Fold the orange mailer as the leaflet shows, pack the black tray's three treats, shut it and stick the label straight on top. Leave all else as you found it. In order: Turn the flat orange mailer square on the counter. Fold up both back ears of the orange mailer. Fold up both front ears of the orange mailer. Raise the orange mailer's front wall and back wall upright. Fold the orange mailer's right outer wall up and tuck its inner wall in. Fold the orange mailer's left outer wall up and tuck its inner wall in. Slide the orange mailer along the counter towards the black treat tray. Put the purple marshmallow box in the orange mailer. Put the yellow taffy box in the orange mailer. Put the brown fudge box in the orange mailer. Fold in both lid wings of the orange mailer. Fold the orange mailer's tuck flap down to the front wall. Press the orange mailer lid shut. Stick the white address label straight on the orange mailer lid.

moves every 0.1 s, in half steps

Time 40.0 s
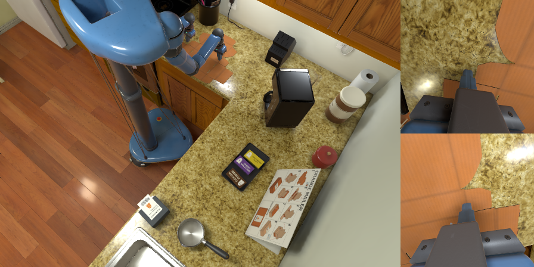C563 R543858580514599500578489438000e488802514 L481861629490599513575516436000e419809576

R582502433480498501500 L510506503493500514500
R567506446484498501500 L508512504498500506500
R550514461488498499500 L508516502
R527522484
R510526503
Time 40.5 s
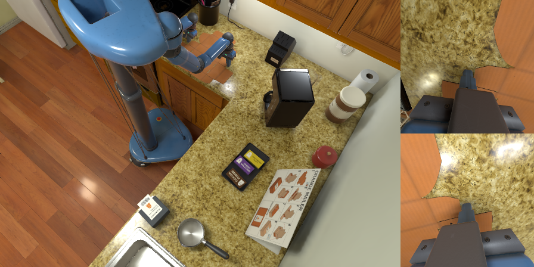C563 R556861569514598489579483441000e497798515 L482862630486598512574518436000e424807579

R503520508 L502510502498500500500
R502510506
L504510500
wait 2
R500508508 L506508498
R497506510 L510506495
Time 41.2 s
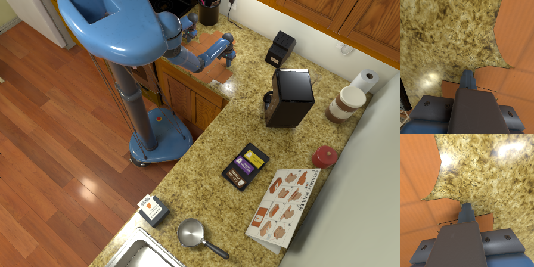C563 R556862570514598489579482441000e497798516 L482862630486598512575518436000e424807579

R493504514 L513504491
R493504514502498500500 L513504491500500498500
R495502510512496493500 L510502495511502491500
R496500508523494485500 L508500496519506481500
R496500506527494482500 L508500497523508477500
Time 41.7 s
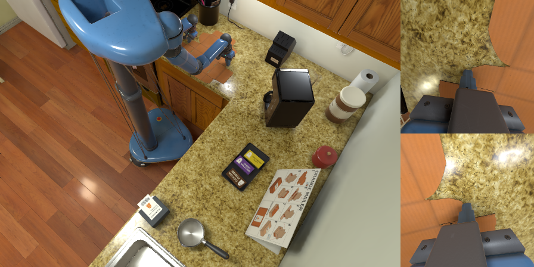C563 R556862571521598497579481441000e493801512 L484862629491598520575519437000e421809576

R496498506527494480500 L508498497525508478500
R496498506527492480500 L508498498525508478500
R496496506527494484500 L506496498521506477500
R494494506522500495500 L506494496509500479500
R492492505518506507500 L506492494497494480500
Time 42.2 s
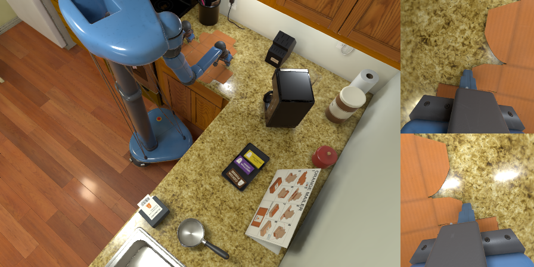C563 R556861571535592518578482440000e484808499 L484861629508592539576519437000e408812568

R492490505515508513500 L506490496489492481500
R492490505513508515500 L506490494487492483500
R490480507515508517500 L509478491487492481500
R483468511515508517500 L513466487487492481500
R473460518515506517500 L523460479487496481500
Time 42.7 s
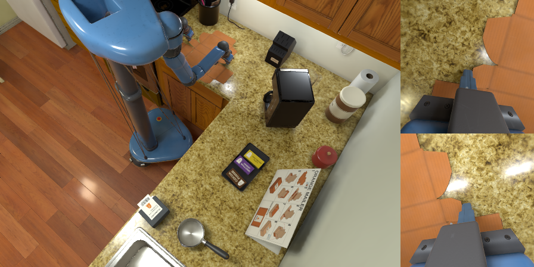C563 R554856572525593528574500432000e485808498 L485856627521593530583500444000e406812567

R464460526513502517500 L534460474487498483500
R456470535513500517500 L544468465487500483500
R449484543511500517500 L552480461487500485500
R451496541503498516500 L552496463484500493500
R453510539495496518500 L548510463482502501500
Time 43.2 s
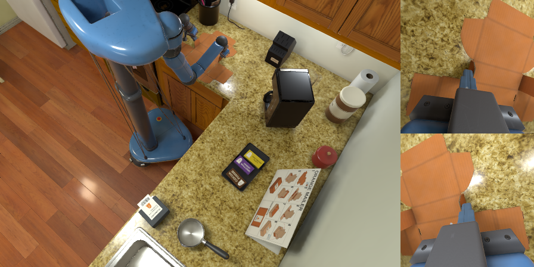C563 R543849581512593536572517432000e485807500 L497849618532593519582483445000e410812569

R460524534491498515500 L540524468484504505500
R464534528489498513500 L534534474486504507500
R475542520489498509500 L523542481488502507500
R485544511492498507500 L515542487492502505500
R494528506 L506528494
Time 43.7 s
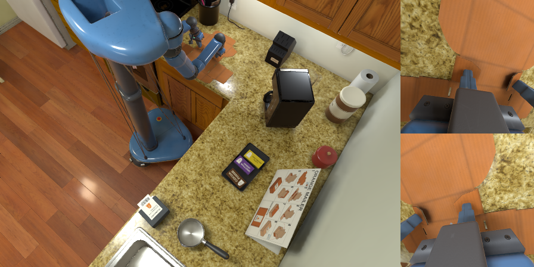C563 R535859588501596527571519432000e487804508 L505858612527596506582481446000e418810573

R500506498498498500500 L500506500500500504500
R513462487493498490500 L485464509507500510500
R524428469487498483500 L465430516513502517500
R528442438481494483500 L433442514513508521500
R526476409479490485500 L405474506510512525500
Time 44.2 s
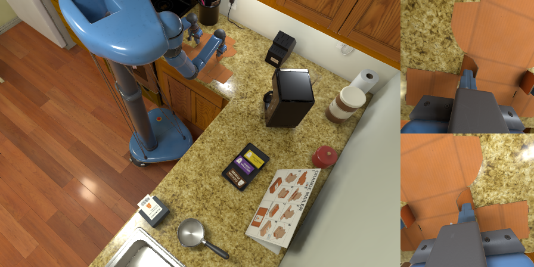C563 R539849581509598518574506433000e487805507 L498850614516598512582494442000e418810573

R514494401481490489500 L398492492507510522500
R502498404482492493500 L407496480503506518500
R485500413486496497500 L418500469501504514500
R475502422490500499500 L428504460499502512500
R472504428490500499500 L437504456497500510500
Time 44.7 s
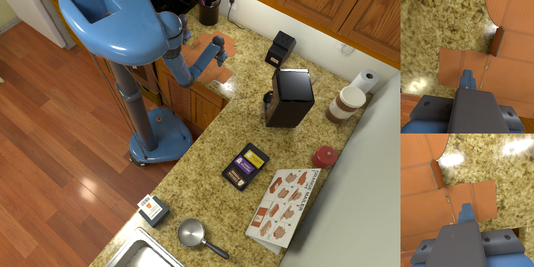C563 R538849557514599505578493438000e480810495 L474849608501599514578508438000e404812566

R474504436490500499500 L444502460498500508500
R482502459 L464502474500500506500
R493502482 L485502489
L496502498
hold
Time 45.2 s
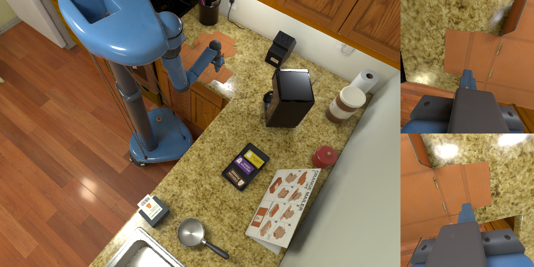C563 R534849547514599501578490438000e475811489 L465849602497599514577511438000e397812562

R500500502
hold
hold
hold
R482524461490498501500 L468522474498500508500
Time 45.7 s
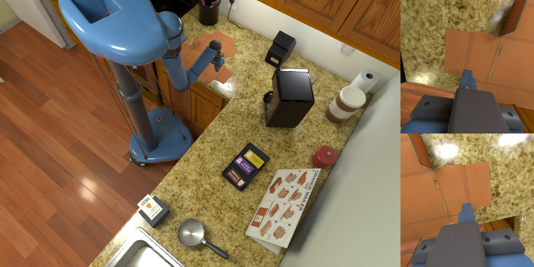C563 R534849547514599501578490438000e475811489 L465850602497599514578511438000e397812562

R469546426482496501500 L437544452495502516500
R469548426484498499500 L435548450495502516500
R473538448488498499500 L454538461497502510500
R484532473 L477532479
R492526494 L495526492
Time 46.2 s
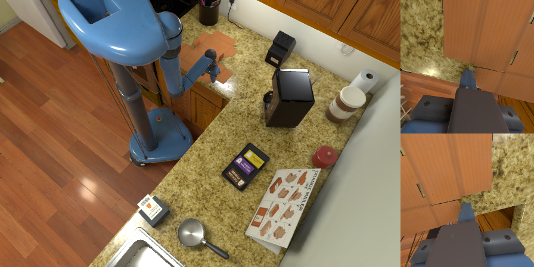C563 R527861532514598489579483442000e467812479 L452860592487599511575517436000e386811558

R492514507 L510514493
R489504513 L515504491500500500500
R491502509510498493500 L512500495510502493500
R496500506521494483500 L508498496521506483500
R496498506527492482500 L508498498523506477500
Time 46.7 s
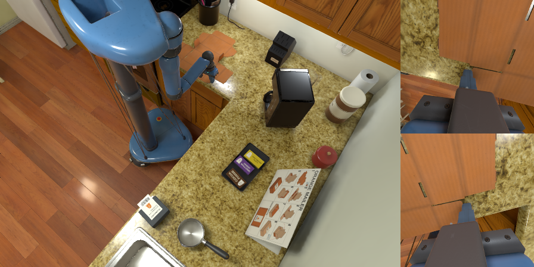C563 R526862534521598496579481441000e463812475 L454862591492598520575519437000e382811559

R496498506527494482500 L508498498523506477500
R498498506527494482500 L508496500525508478500
R498496506527494484500 L508494500521508477500
R496494506522498495500 L508492498509502479500
R494492506516506507500 L508492495495494482500
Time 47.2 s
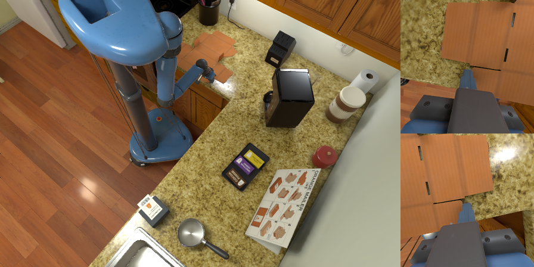C563 R526861533535592518578482440000e452810463 L454861591509592538576519437000e368807560

R496490504513508513500 L508490495489490481500
R494488504515508515500 L508486495489490481500
R490480507515510517500 L510478493487492481500
R483468511515508519500 L515466489487494481500
R475462518515504517500 L523460481487496481500
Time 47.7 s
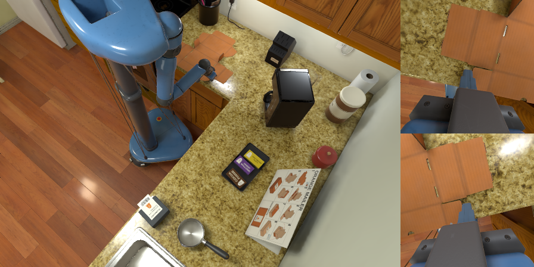C563 R524856535525593527574501432000e451810465 L455856589522593530583499444000e364805556

R466462526513502517500 L534460474487498483500
R458470535513500517500 L546468467487500485500
R451482543511500517500 L552480463487500487500
R453496541505500516500 L552496463485500491500
R456510537497498518500 L548512465482502499500
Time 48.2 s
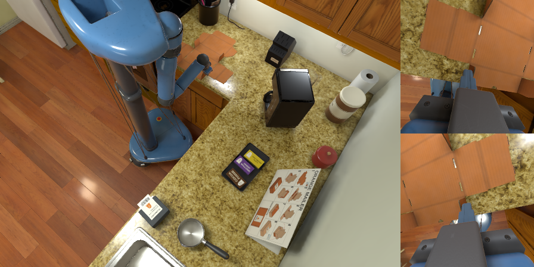C563 R513849544511593536571517432000e453811465 L467849581533593519582482446000e369807559

R460524534491496515500 L542524469482504507500
R466534528487496513500 L536532474485504509500
R477542521489498509500 L525540482490502507500
R485542513492498507500 L515542489492502505500
R494528504 L504530494
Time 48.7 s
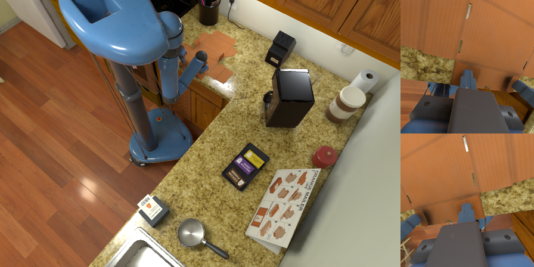C563 R505858550500596527571519432000e459812470 L475858574527596506582481446000e380810561

R500506498498500500500 L498506500500500502500
R513462487493498490500 L483464509507500510500
R528428474487496481500 L467428522513502517500
R545436451487492479500 L444436535517508519500
R554460435489490477514 L429462546517512519510
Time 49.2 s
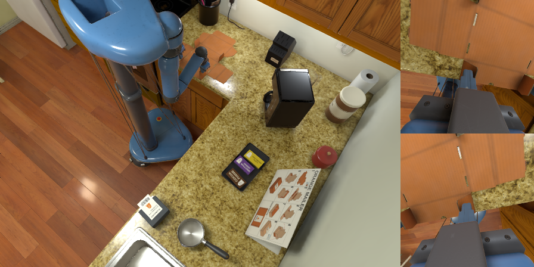C563 R509850546508598521574508433000e460812470 L470850577519597512582491444000e381811561

R539470446499490478500 L451478551511510515500
R516468469511494481530 L485484555505506508519
R501468488519498483500 L515486557500504504500
R494468498523498485500 L530488558494500504518
R496480502515498491500 L537488556494500502500
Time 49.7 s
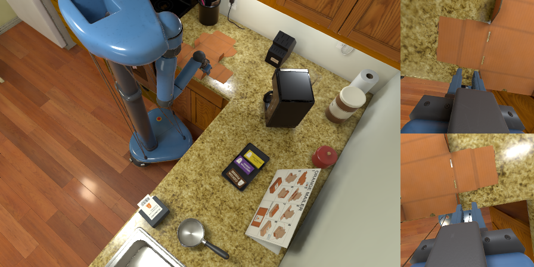C563 R515840537525592531578500438029e451810461 L465844593511598515578501438030e388812559

L535490552496500502500
R500500502 L522494533
L509496515498500500500
hold
hold
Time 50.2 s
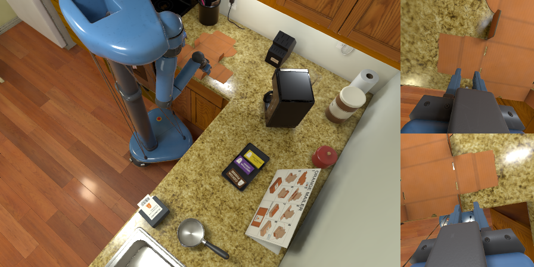C563 R515840537526591532578500438030e450809460 L471843601510599512578499438030e397812562

hold
L500500500
R500500502502500498500 L508502504500500502500
R497502512513500491500 L539516516492500507500
R495504522525500482500 L572528529485500513500
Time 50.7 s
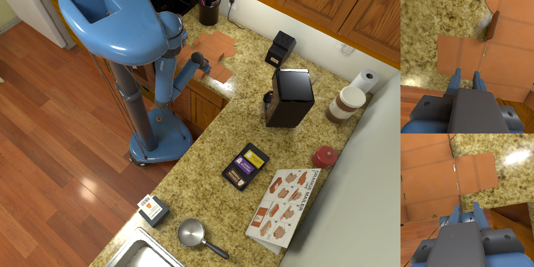C563 R514840538529589536578500438030e448809457 L474844602508599509578500438030e401812564

R494504526529500478500 L586532535481500515500
R494504526529500478500 L584534537479498517500
R497508524529502478500 L568534542477500519500
R497514520527500480500 L551532543475500520500
R499526516523500481500 L539530543473500520500
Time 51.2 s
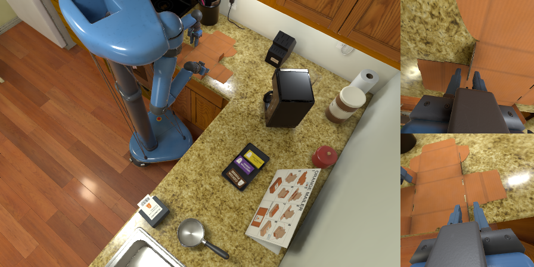C563 R513842545545569557578500438030e443803444 L494854613490599488578501438030e431805581

R501538514519500485500 L534526540473500520500
R503544512517500487500 L526518532475500518500
R505542510517500487500 L521510521477500519500
R504528506513500491500 L511504511485500513500
R500510502
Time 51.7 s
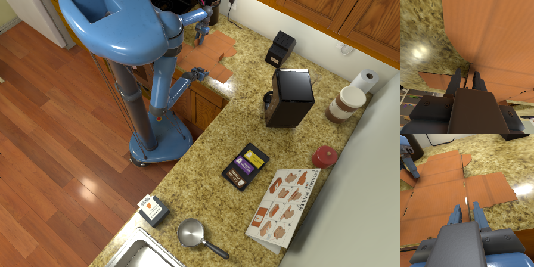C563 R514852548553553566578500438030e444802441 L501858621473591467578500438030e451788597

R498500500
R498498498500500500470 L498498498500500498470
hold
hold
hold
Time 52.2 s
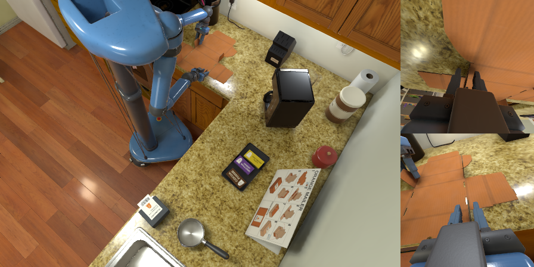C563 R514852548553553566578500438022e444802441 L501858621474591467578500438030e451789597

hold
hold
L498500500
hold
hold
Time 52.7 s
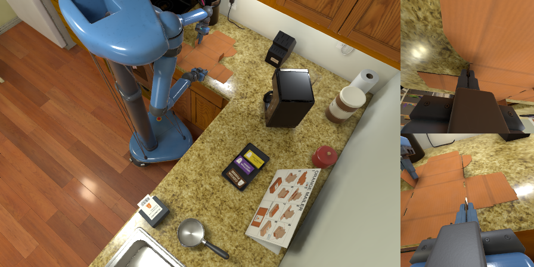C563 R514852548553553567578501438006e444802442 L501858621474591467578500438006e451789597

hold
R504498504487500509500 L500494498515500491500
R507498510475500518500 L498488496525500482500
R507498510471500522500 L494486494529500478500
R507498510471500522500 L495488492529500478500
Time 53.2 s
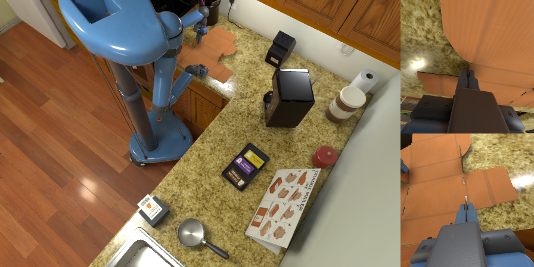C563 R515852550544570556579500438006e446805448 L500856620487598484579501438006e441798589

R507500510471502522500 L495488492529500478500
R509500511470502524500 L495488492528502476500
R509502511470502524500 L495488490528502476500
R509502513471502522500 L495490490527500478500
R509504513471502522500 L493490488527500478500
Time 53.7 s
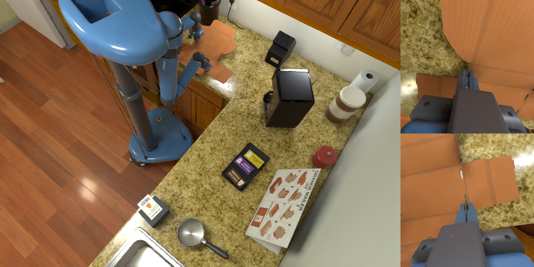C563 R517852552526591533579500439006e457811465 L498852618508599512579501438006e425808576

R509506511473502522500 L493492488528500476500
R509506511473504522500 L493492488528500476500
R509508513471504522500 L493494488528500476500
R511512517471502522500 L491496485528502476500
R515514519471502522500 L491496485527502478500
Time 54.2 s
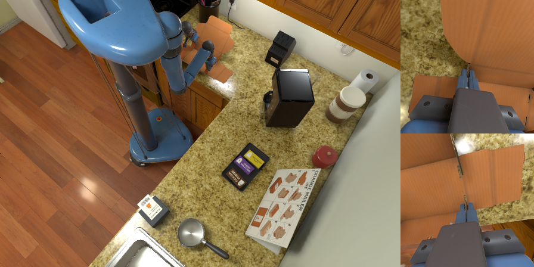C563 R520854555505600507579500439006e470812485 L496850615529588538579501438006e407812566

R519518523475504518500 L493500486527500478500
R518524525481504515500 L495502486528502476500
R519530523485504509500 L495502484526502476500
R517536521492504505500 L495506484525502478500
R513538517498502500500 L493510484525502478500
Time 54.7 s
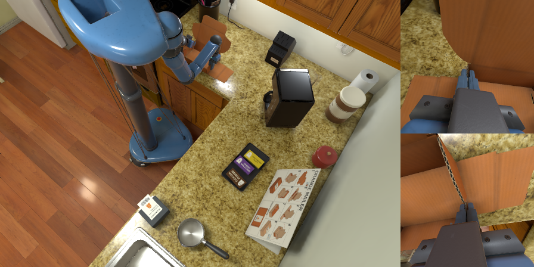C563 R523858560491599490579501438006e482808501 L493849611546565560579501439006e389812561

R509536511 L493514484525502478500
R504530502 L493520484525500480500
L493524486523500481500
L497530490513502491500
L502532496502502498500
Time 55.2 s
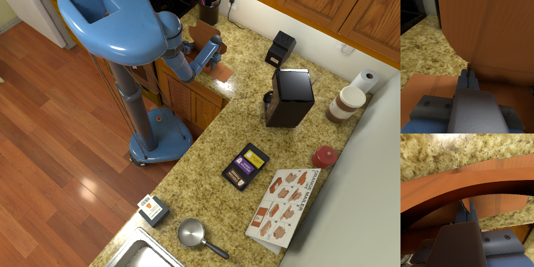C563 R524859562492599490579500438006e483807503 L491850608555545571579500439006e380810562

hold
hold
L502530500
hold
R500522496
R498516494
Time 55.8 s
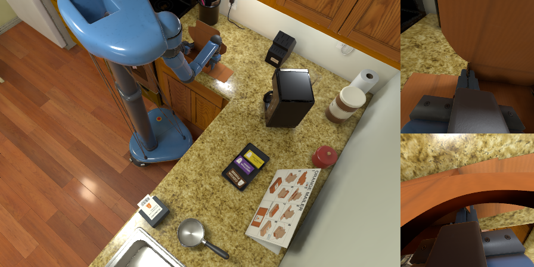C563 R524859562493599490579500438006e483807503 L491850608555545570579500439006e380810562

R498508494502502500514
hold
hold
hold
R504502502
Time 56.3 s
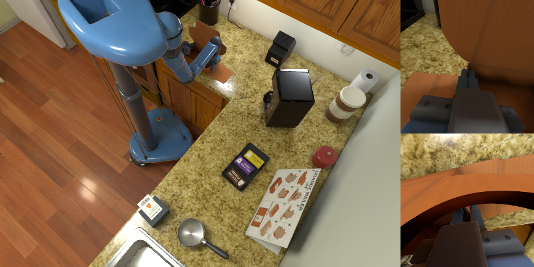C563 R523860561492599491578500438020e482808501 L491851607555545570578500438006e380810562

hold
R504494502502500498500
R502460504513500491500
R500422504523500481500
R508414500525500478500
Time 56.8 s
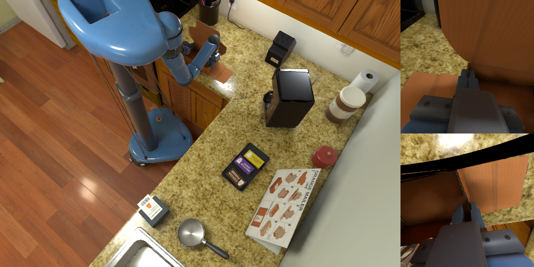C563 R523851561500600500578500438020e479809497 L491851607555545570578500438006e380810562

R522426495525500480487
R548452477519500481500
R571478456511500485480
R579498449505500488500
R577512451498500494500
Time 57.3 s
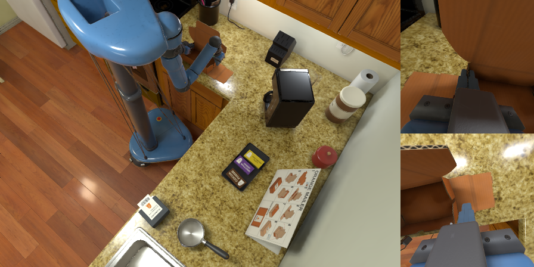C563 R536839552516597516578497438000e476811489 L491851607555546570578500438006e380810562

R569524454492500498500
R561528460490500501500
R556528461488500501500
R552526465490502501500
R535518478494502502500
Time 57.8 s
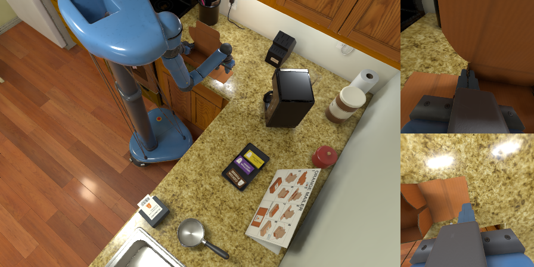C563 R552846540516598508578492438000e482810490 L491851607555546570578500438006e380810562

R516510493496500500500
R506504500
hold
hold
hold
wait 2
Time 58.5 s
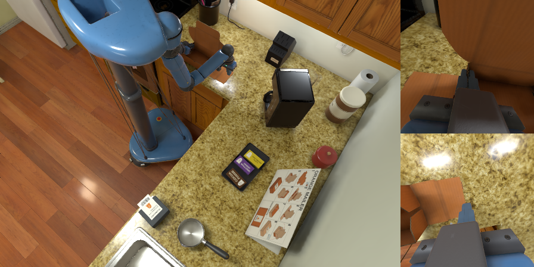C563 R554847539516599506578491438000e482810490 L491851607555546570578500438006e380810562

R508504504
hold
hold
hold
R518534501486496503500
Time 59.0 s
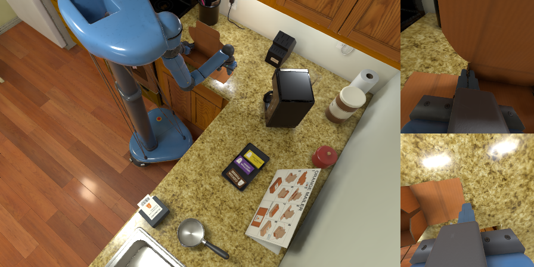C563 R555848539516599505578490438000e483810491 L491851607555546570578500438006e380810562

R532564498472492504500
R530562502476492505500
R518548505486496503500
R508536506492498500500
R502528508
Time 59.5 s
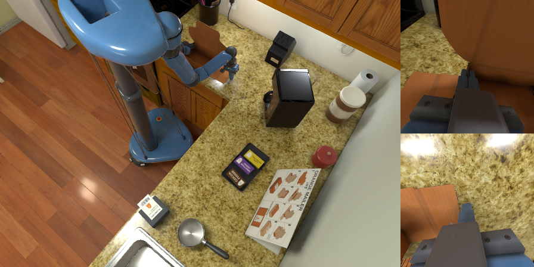C563 R559861540514598489581482444000e489807497 L491851607555546570578500438006e380810562

R495516512500500500500
R491506513502500500500
R493504512512498493500
R500502508523494485500
R502500504527494482500
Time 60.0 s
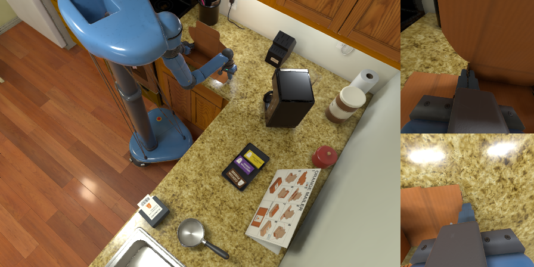C563 R558862541522598501581482444000e484809493 L491851607555546570578500438006e380810562

R504498504527494482500
R502498504527494482500
R502496504525496484500
R502492504520502495500
R500488504516506507500
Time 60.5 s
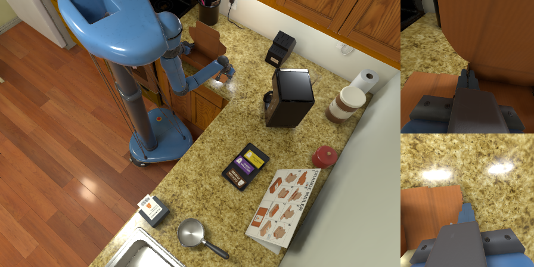C563 R558860542533592522580486442000e474812484 L491851607555546570578500438006e380810562

R500488504511510513500
R500488502511510515500
R496476506515510521500
R489460511518508527500
R479448519520502527500
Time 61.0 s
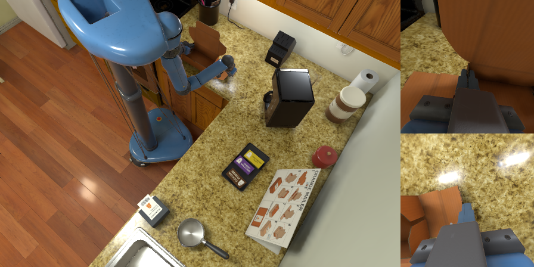C563 R556852543518593533575509435000e477811484 L491851607555546570578500438006e380810562

R470444526520498527500
R464446534520494527500
R459454540520492525535
R466476556525494522500
R474498571527496520540
